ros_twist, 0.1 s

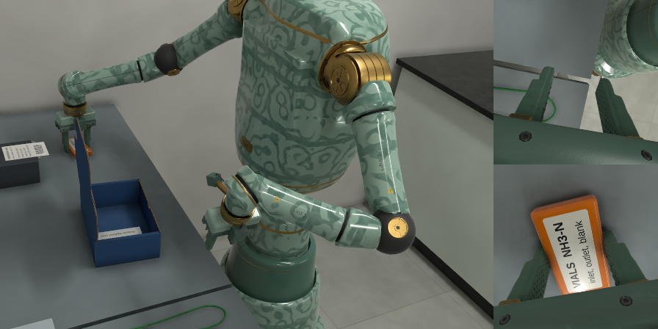R 471 -479 13, -1 0 -100, -99 -16 1, 54. L 310 218 142, -1 -38 -93, -100 0 1, 46. Base. Camera 790 1070 945, -44 -73 -52, -88 45 12

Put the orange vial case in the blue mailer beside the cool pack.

right_twist: {linear: {x: 0.011, y: 0.004, z: 0.254}, angular: {x: 0.00, y: 0.00, z: 0.00}}
right_gripper: {position: 0.051}
left_twist: {linear: {x: 0.000, y: 0.000, z: 0.000}, angular: {x: 0.00, y: 0.00, z: 0.00}}
left_gripper: {position: 0.046}
cmd_vel: {linear: {x: 0.000, y: 0.000}, angular: {z: 0.00}}
